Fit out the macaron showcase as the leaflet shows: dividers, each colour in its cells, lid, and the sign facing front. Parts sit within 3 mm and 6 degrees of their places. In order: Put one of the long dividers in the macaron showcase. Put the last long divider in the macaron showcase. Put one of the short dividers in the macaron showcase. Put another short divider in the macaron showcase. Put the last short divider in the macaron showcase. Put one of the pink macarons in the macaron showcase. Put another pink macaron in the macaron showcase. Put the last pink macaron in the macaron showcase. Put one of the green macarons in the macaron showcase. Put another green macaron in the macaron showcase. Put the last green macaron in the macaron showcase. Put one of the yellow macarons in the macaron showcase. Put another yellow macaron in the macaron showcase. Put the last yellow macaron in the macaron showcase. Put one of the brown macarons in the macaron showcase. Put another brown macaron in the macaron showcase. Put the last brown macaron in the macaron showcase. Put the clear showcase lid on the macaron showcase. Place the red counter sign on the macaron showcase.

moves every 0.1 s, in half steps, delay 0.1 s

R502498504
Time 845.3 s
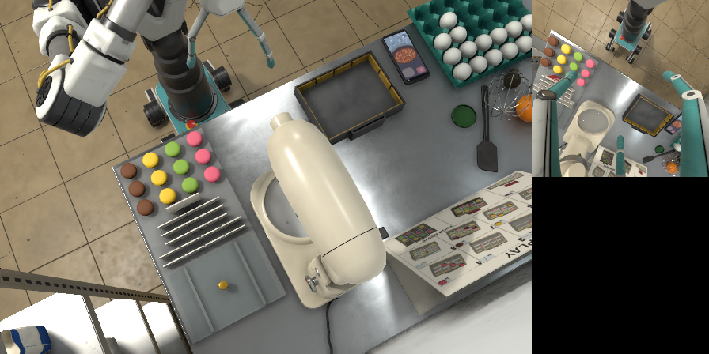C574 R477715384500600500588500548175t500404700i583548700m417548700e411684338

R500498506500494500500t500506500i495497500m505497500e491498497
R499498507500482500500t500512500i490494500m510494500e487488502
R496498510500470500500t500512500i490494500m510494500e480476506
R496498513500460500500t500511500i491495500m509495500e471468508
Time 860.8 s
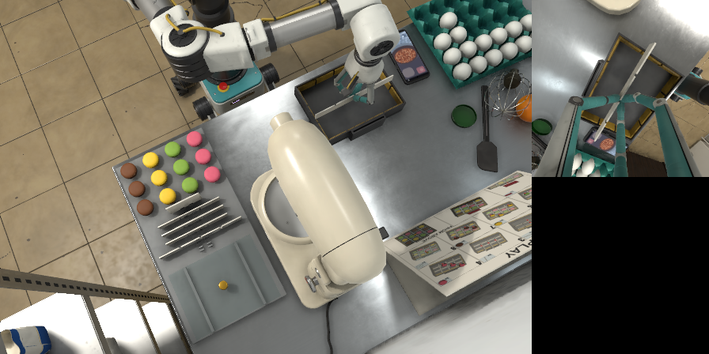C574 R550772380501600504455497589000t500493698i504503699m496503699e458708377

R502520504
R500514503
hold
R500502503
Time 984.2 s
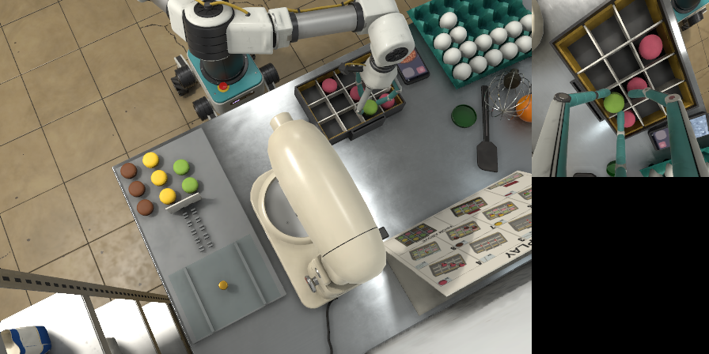C574 R560783381500600500554500584043t500471699i521512698m474516699e468703386

Rt500495500i506504500m494502500
Ri507504501m494503500
Rm495502500
Rm499500500
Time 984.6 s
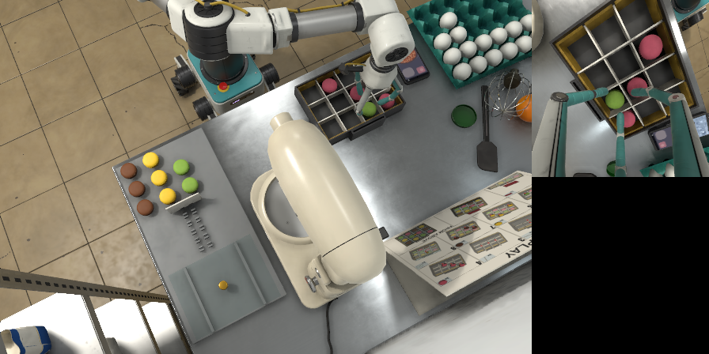C574 R560783381500600500554500584055t500466699i527516698m469518699e468703386

Rm502498500
hold
Ri501500500
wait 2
R500490503e504492504
R500478503
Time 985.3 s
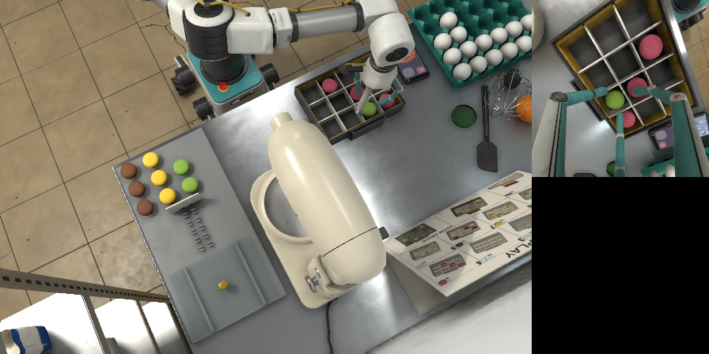C574 R560783381500600500554500584057t500465699i530517699m469518699e468703386

R497462503
R489448500
R464444494
R439448487500498500500
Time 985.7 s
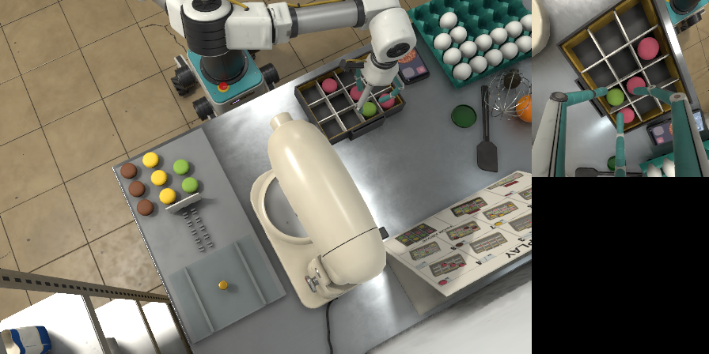C574 R559778381500600500554500584057t500465699i530517699m469517699e467700386

R409462478500496500500e413464455
R387478472e392466449
R374488468500496500500
R370496470501496501500
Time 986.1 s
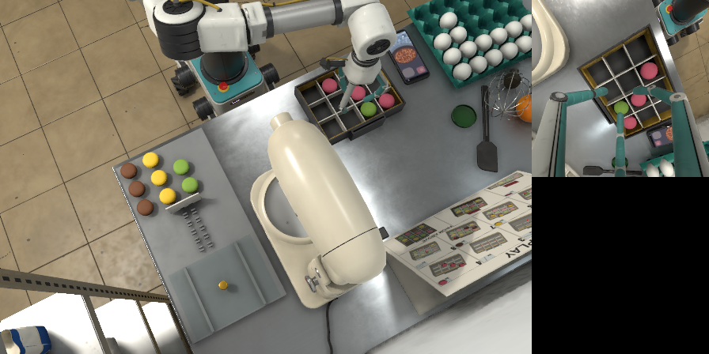C574 R546771377500600499553500585057t500465699i530517699m469517699e453693379

R369498468501494501500e375490458
R370498470500494503500
R372498471500494503500
R372498471500494503500
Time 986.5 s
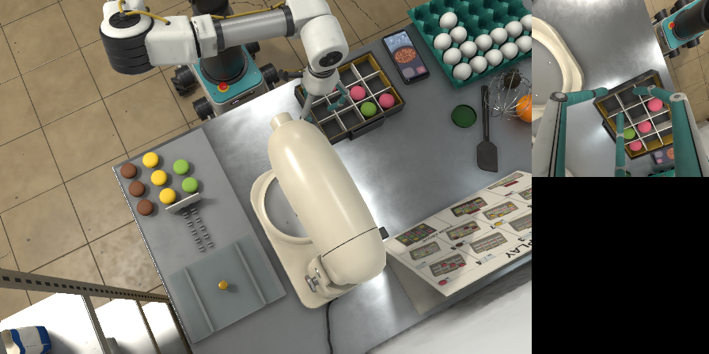C574 R522771371501600500550500587057t500465699i530517699m469517699e430690371

R371498468501494501500e375508485
R371498468501494501500e374510492
R373496467e375512499
R374498465500494503500e378518505
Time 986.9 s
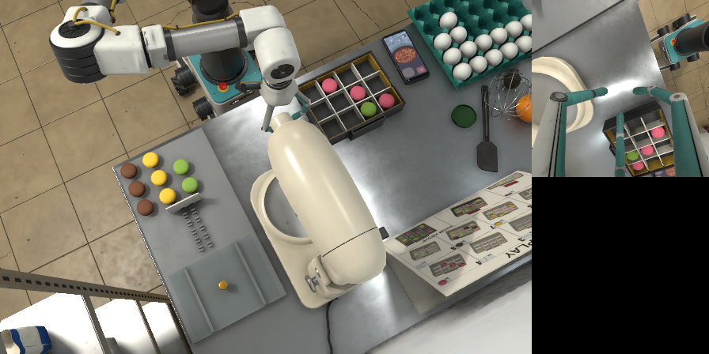C574 R499771365501600500547500588057t500465699i530517699m469517699e407691368

R374498462499494501500e379524510
R374498460499494501500e382528516
R374496460499496501500e383528523
R374498460500496503500e388534527
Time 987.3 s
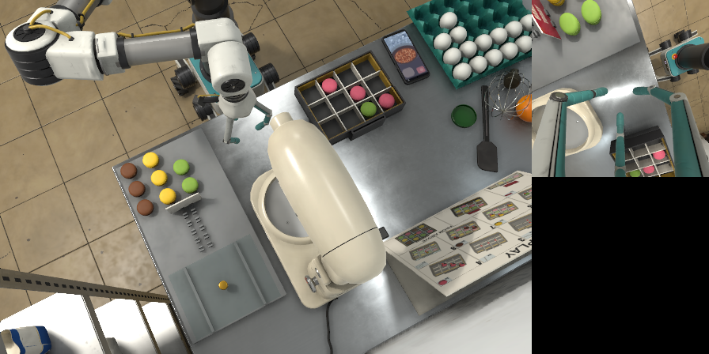C574 R477771358501600500544500590057t500465699i530517699m469517699e385695370

R375498461501494501500e391536532
R375498461
R380502465499496501500
R387510466499496501500
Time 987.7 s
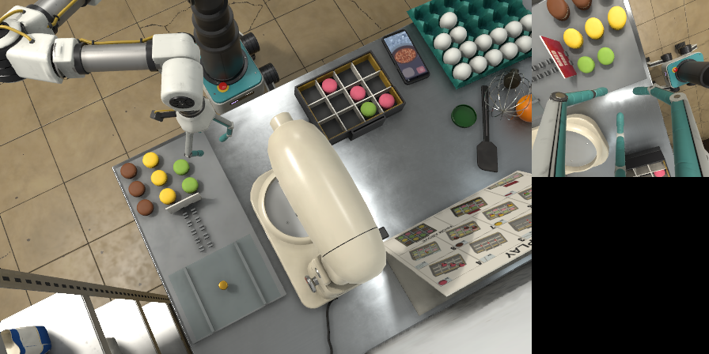C574 R454771350501600500541499591057t500465699i530517699m469517699e365701375

R408522472
R433534478500498503500
R463540490
R484540496e486516506
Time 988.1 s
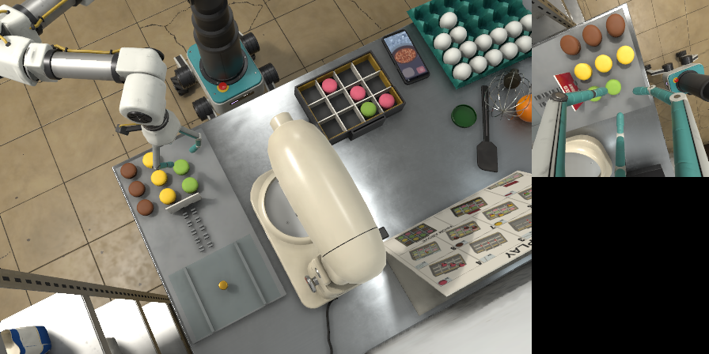C574 R437774345501600500540500592057t500465699i530517699m469517699e352708381

R496534502e492512503
R500528503e496508502
R502520504
R503514503
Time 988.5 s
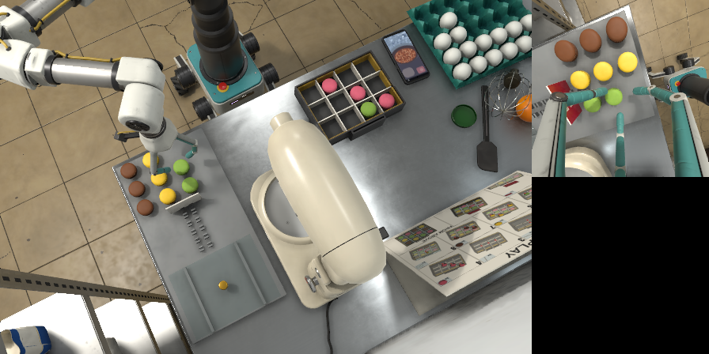C574 R434781344500600500539500592057t500465699i530517699m469517699e351710382

hold
hold
R500498503
hold
hold
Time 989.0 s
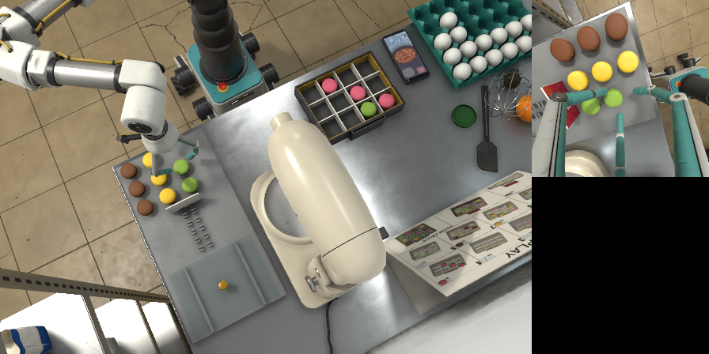C574 R434783344500600500539500592057t500465699i530517699m469517699e351711382

R501508501
R503520500
R503524500
R503522500
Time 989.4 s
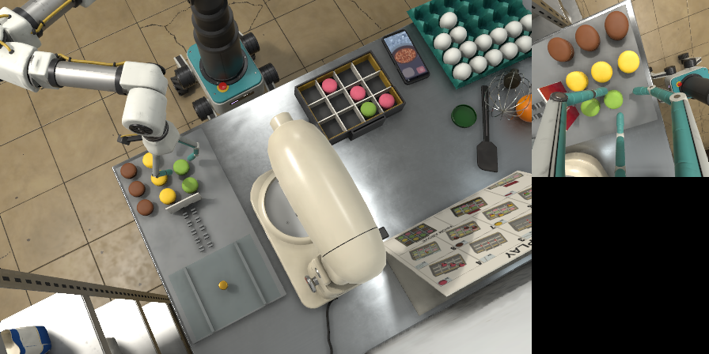C574 R435786343500600500539500592057t500465699i530517699m469517699e351712381

R503516503
R502510504
R500504503
R500500503
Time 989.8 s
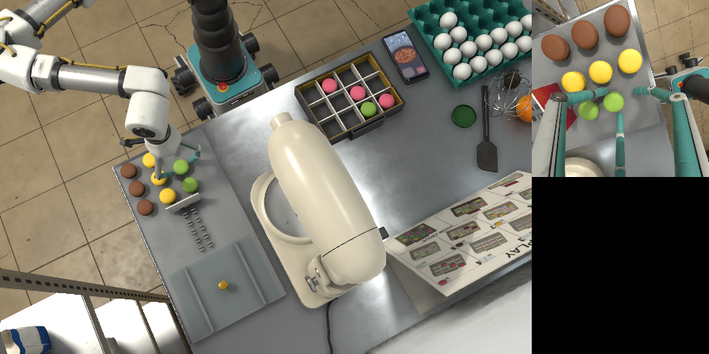C574 R435789343500600500539500592057t500465699i530517699m469517699e351713381

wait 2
Rt500505500i496498500m504498500
hold
Rt500505500m504498500
Rt500503500i497498500m504498500
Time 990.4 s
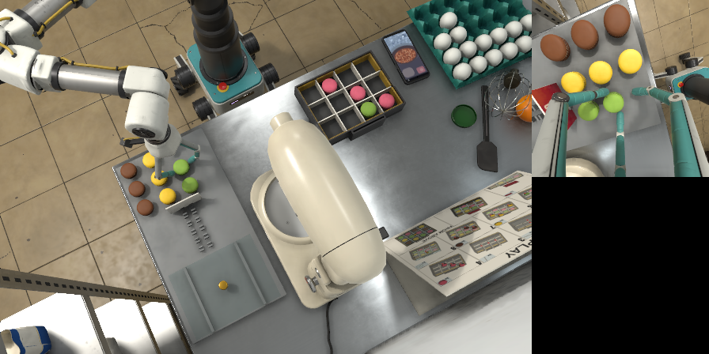C574 R435789343500600500539500592050t500469699i527515699m472516699e351713381

hold
Rt500504499i496498499m504497499
Rt500505499i495498499m505496499
hold
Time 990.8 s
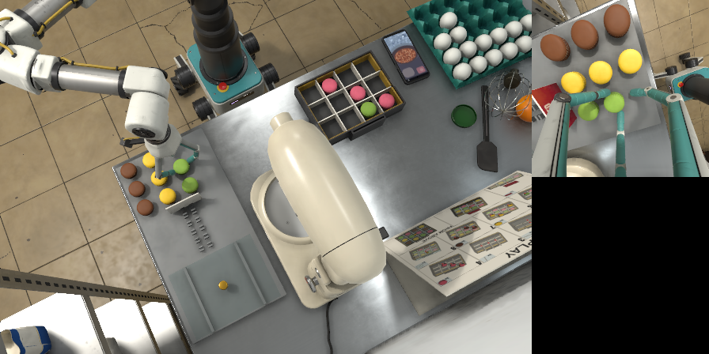C574 R435789343500600500539500592044t500471699i524513699m474516699e351713381

hold
Rm504495499
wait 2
R500490503
R500482503
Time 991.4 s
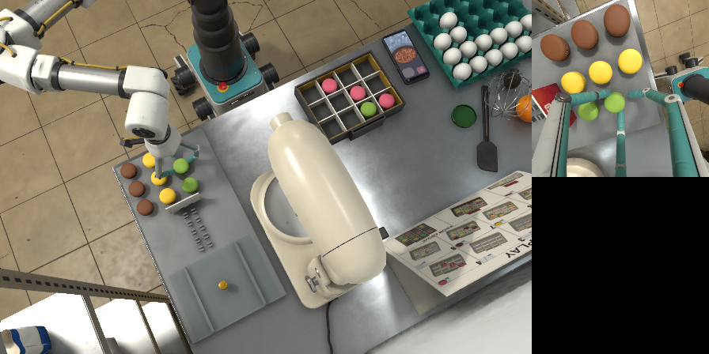C574 R435789343500600500539500592041t500473699i520512698m475516699e351713381

R502466504
R504452504
R513434507
R526422513500502500500e518466495
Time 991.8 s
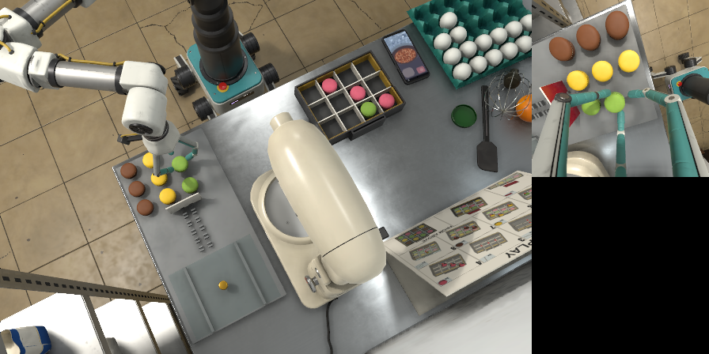C574 R435783344500600500539500592041t500473699i520512698m475516699e351712381

R558426526e539456484
R586440539500504500500e558450475
R611464548500504500500m503494499e578454466
R622480551500506500500e591456464
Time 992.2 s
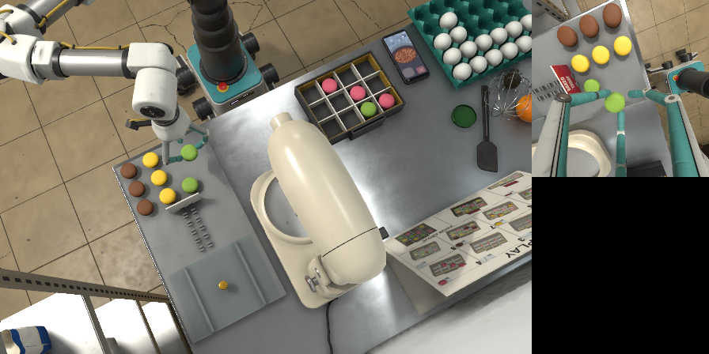C574 R446772348500600500541500591041t500473699i520512698m475516699e357704379

R624490555500506500500
R624494555500506500500
R622496553501506499500
R625496553501506499500e605474478
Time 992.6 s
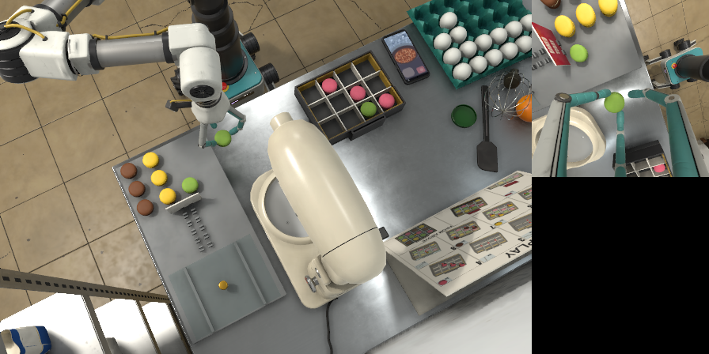C574 R467770357499600500544501590041t500472699i520512698m474515699e375697372

R624496555501506499500e610472484
R624494555500506500500e613474490
R624494555499506499500e614480494
R625496553500506497500e615484500
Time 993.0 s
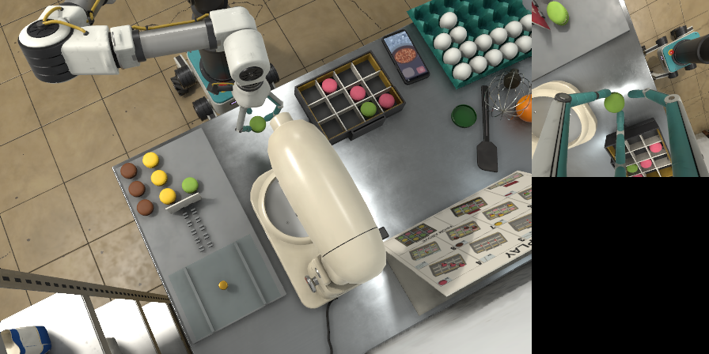C574 R489770366499600500547500588041t500472699i520512698m474515699e396691369

R624496555500506497500
R622496553501506499500
R624496555500506500500e620496518
R622496553499506499500e617498524
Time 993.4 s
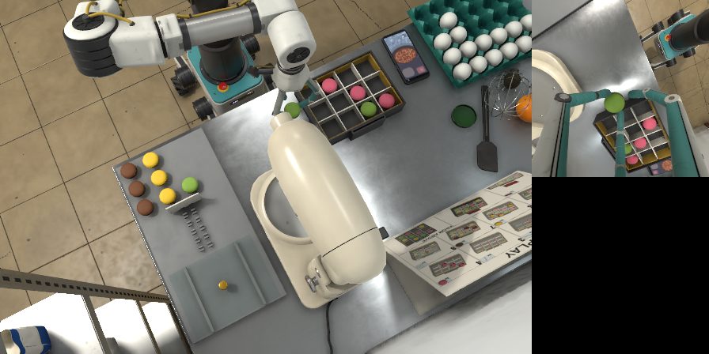C574 R511769375499600500551500586041t500472699i520512698m474515699e418688370

R618496552499506499500e614500530
R611498548e605506531
R596502543e590512529
R579508535500502497500e570514524
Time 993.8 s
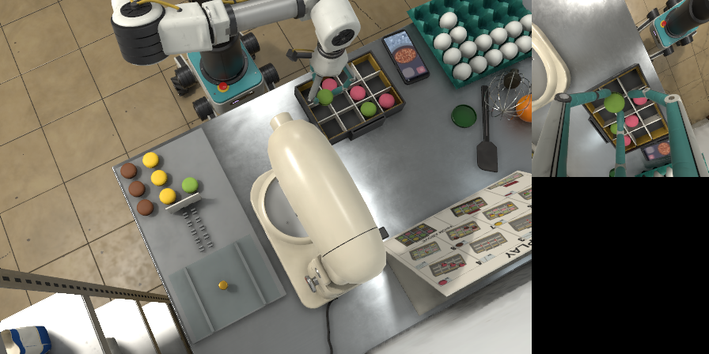C574 R532769383499600500553500585041t500472699i520512698m474515699e439688375

R553516525
R532524516
R516528509
R506526505
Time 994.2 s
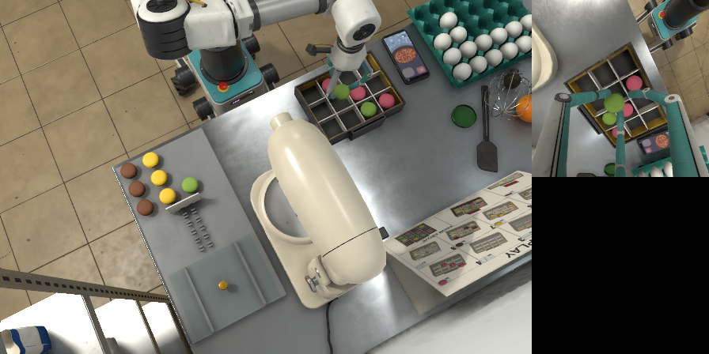C574 R541773387500600500554500584041t500472699i520512698m474515699e449690379

R502520504
R500514503
hold
hold
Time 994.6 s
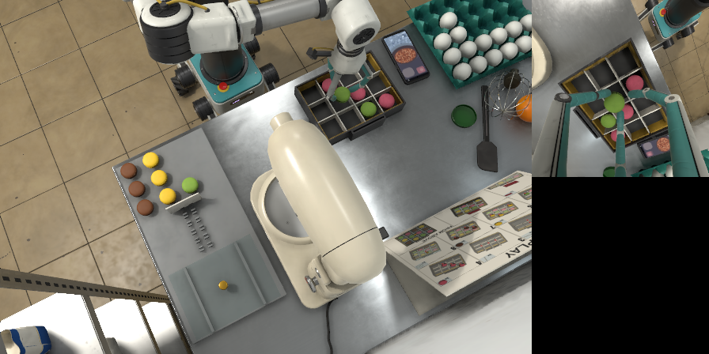C574 R541776387500600500554500584041t500472699i520512698m474515699e450692378

hold
R500510503
R500522500
R500530500
R500530503e507510498
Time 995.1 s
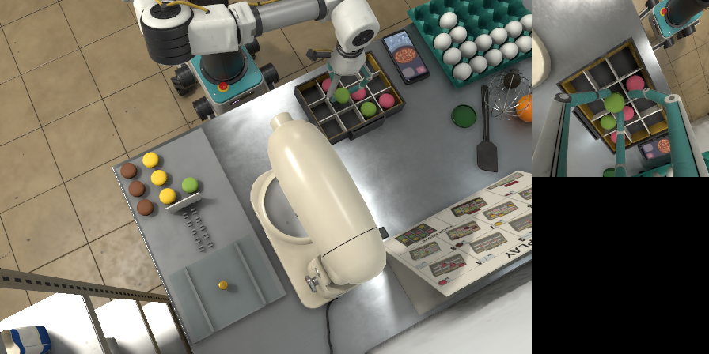C574 R541778387500600500554500584041t500472699i520512698m474515699e450694378

R500524503e508508500
R502516504e506506500
Re501506499
hold
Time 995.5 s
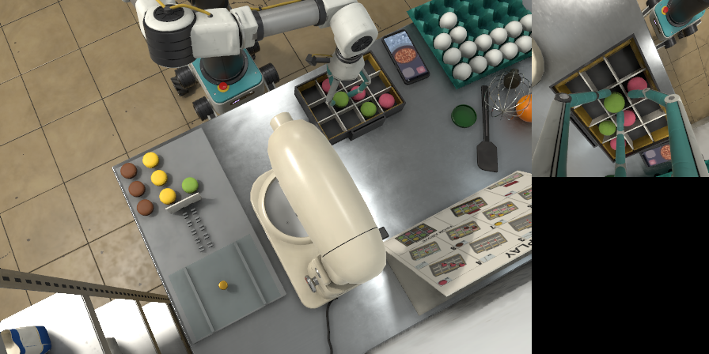C574 R541783387500600500554500584041t500472699i520512698m474515699e451695377

hold
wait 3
Rt500502500m502497499
Rt500499500m501500500
Ri501501500m499500500
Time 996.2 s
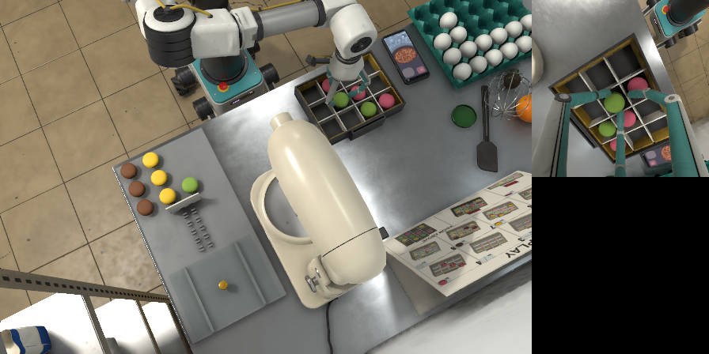C574 R541783387500600500554500584041t500472699i520512698m474515699e451695377

Rt500498500i502501500m499501500
Rt500498500i503502500m498501500
Rt500497500i503502500m497501500
Rt500494500i507504501m494503500
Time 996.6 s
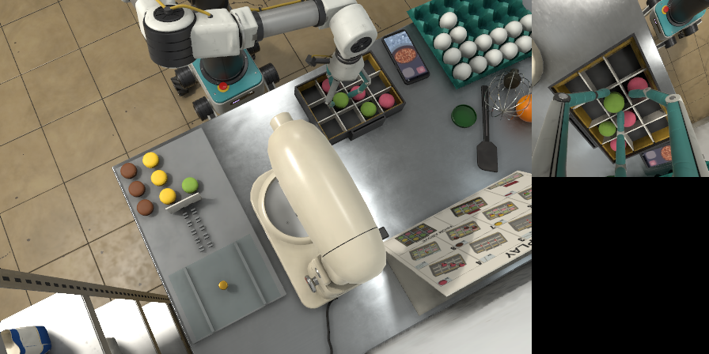C574 R541783387500600500554500584045t500470699i522513698m473516699e451695377

Rt500494500m494503500
Ri505502501m495502500
Rt500499500
Rt500501500m501499500
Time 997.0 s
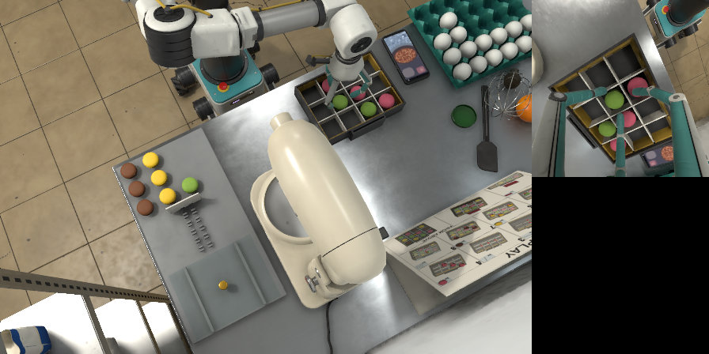C574 R541784387500600500554500584059t500464699i528517699m467519699e451695377

Rm503499500
Rt500501500i501501500
Rm502499500
hold
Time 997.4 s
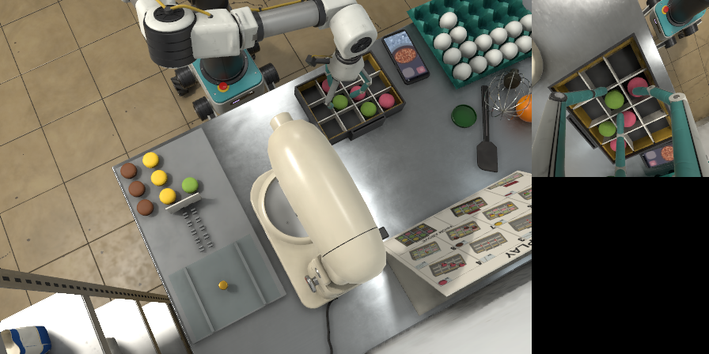C574 R541784387500600500554500584058t500464699i529517699m469518699e451695377

hold
R500490503
R500480503
R499464501
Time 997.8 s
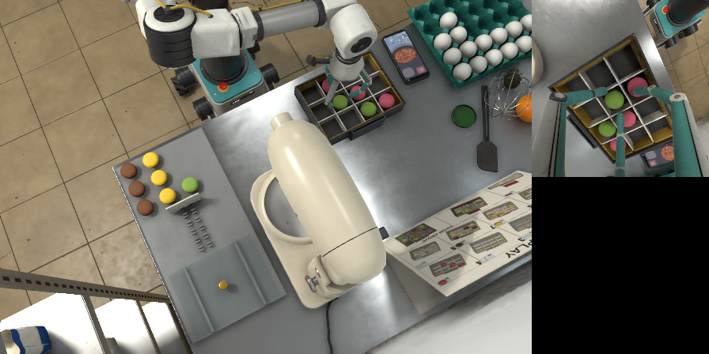C574 R541783387500600500554500584057t500465699i530518699m469518699e451695377

R493454499
R474446490
R450446478501500501500
R421458462503500503500e425484475
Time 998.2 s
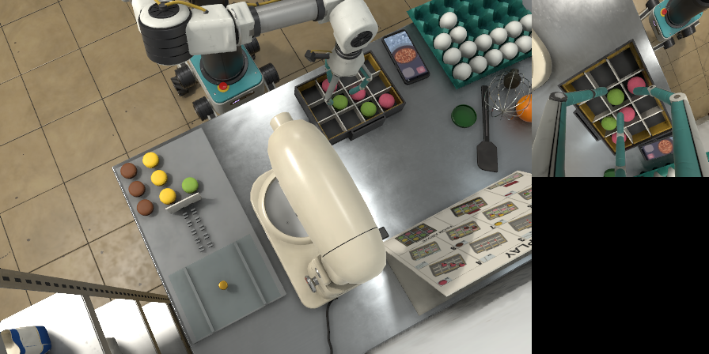C574 R540776386500600500554500584057t500465699i530518699m470518699e449692377

R401476454e410492468
R389488449504500504500e398496469
R385494448504500504500e393500472
R385496445506500503500e391510473
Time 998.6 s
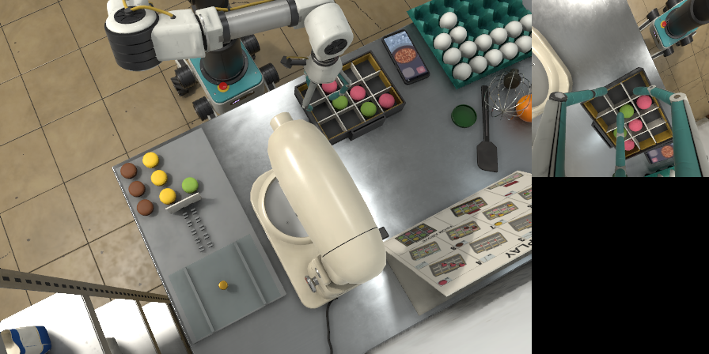C574 R524771379499600502554499584057t500465699i530518699m470518699e433689372

R385498445506500503500e394512479
R385498445506500505500e396518483
R385498445506500505500e401516490
R386498443506500505500e402518494
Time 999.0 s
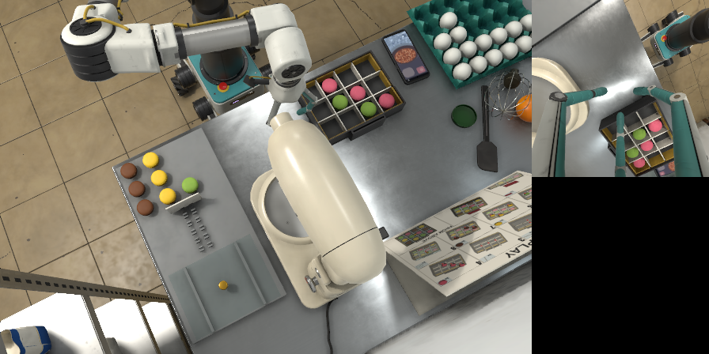C574 R503771368498600505554497584057t500465699i530518699m470518699e413691368

R389498441506502505500e407520498
R390498436504500504500e411520502
R393498433504500504500
R394498432504500504500
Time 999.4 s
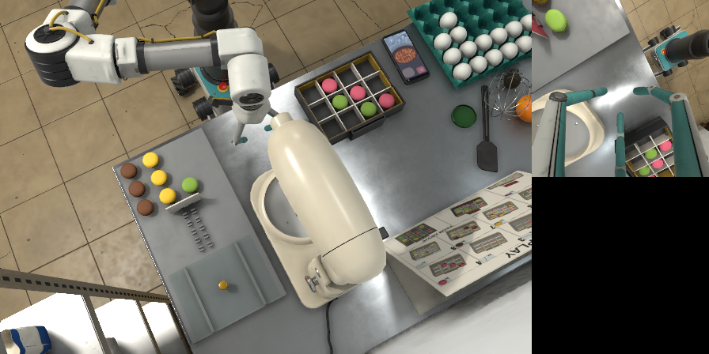C574 R483771358496599509555495584057t500465699i530518699m470518699e396694368

R393498430506500505500
R393498430e434524510
R394498432504500504500e435520514
R398500436503500503500e445520512
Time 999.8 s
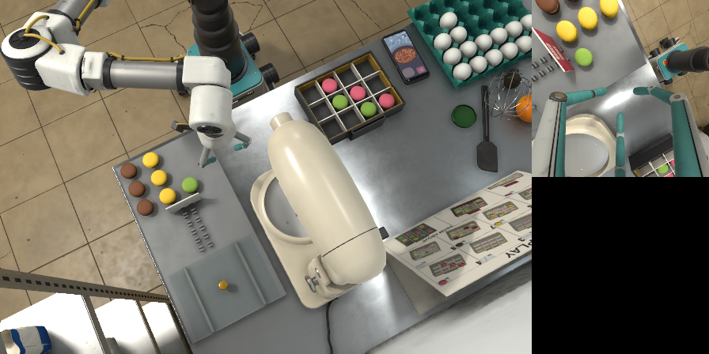C574 R464771345494599513555493584057t500465699i530518699m470518699e382698369

R406508443503500503500e454524509
R425520452503500503500e465526506
R443530464e476524502
R467536480e486518501
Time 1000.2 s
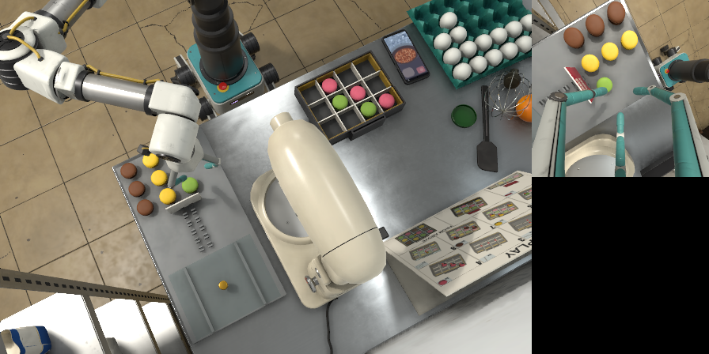C574 R447773334493599515555491583057t500465699i530518699m470518699e373702371

R486538492e494516497
R497534500499500501500e498516496
R502528504
R502520504
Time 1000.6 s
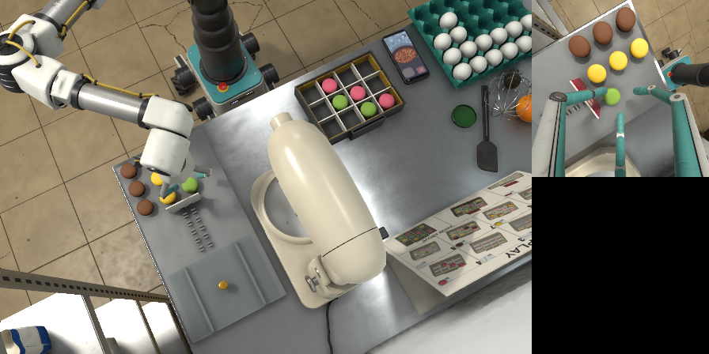C574 R442779331492598516555491583057t500465699i530518699m470518699e371705371

R500512503
R500506503
hold
hold
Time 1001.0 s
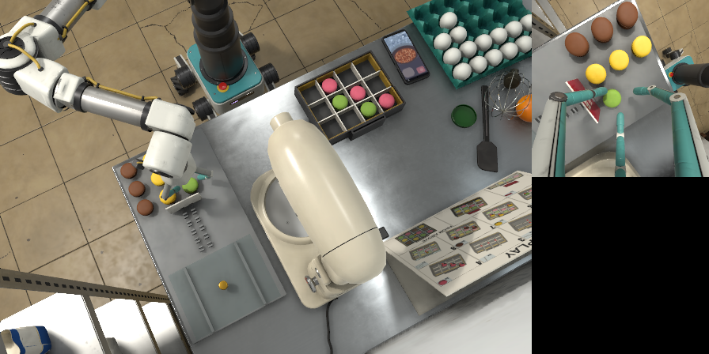C574 R442783331492598515555491583057t500465699i530518699m470518699e371706371

hold
R500508503
R500520503
R499524501
R499522501
